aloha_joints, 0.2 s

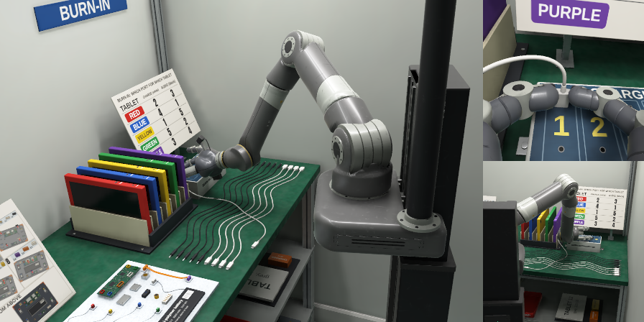R joints 65 60 25 108 -18 -55 90, 666 -411 98, 91 -26 -32, -26 -96 5, 8, tips 0 -17 158, 30 95 176, 0 15 161, -30 127 154. Torso joints 784. Base. Camera 108 1139 854, 19 -89 -41, -98 -19 -6
[1.141, 1.051, 0.439, 1.883, -0.322, -0.963, 1.578, 0.05, 0.000, -0.017, 0.158, 0.030, 0.095, 0.176, 0.000, 0.015, 0.161, -0.030, 0.127, 0.154, 0.784, 0.000, 0.000, 0.000]

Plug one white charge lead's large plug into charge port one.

[1.141, 1.052, 0.439, 1.883, -0.321, -0.963, 1.577, 0.09, 0.000, -0.021, 0.158, 0.030, 0.095, 0.176, 0.000, 0.018, 0.161, -0.030, 0.128, 0.153, 0.784, 0.000, 0.000, 0.000]
